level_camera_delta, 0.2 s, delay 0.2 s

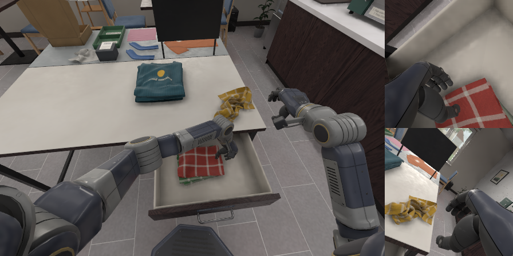R 289 408 407, -2 88 47, -4 -47 88, 52, tips 15 13 125, 21 81 125, 4 80 125, -13 81 122, -28 83 109. L 145 708 369, -36 93 -7, -92 -36 -17, 40, tips 15 -20 124, 21 -74 126, 4 -74 126, -12 -75 122, -27 -77 109. Base. Head 5 52. Camera 1430, 0 79 61, 100 0 0

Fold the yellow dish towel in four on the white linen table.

R500500500500500500501t500500500i500500500m500500500r500500500l500500500 L524498502502500490507t500504500i500496500m500496500r500497500l500497500 B500500500
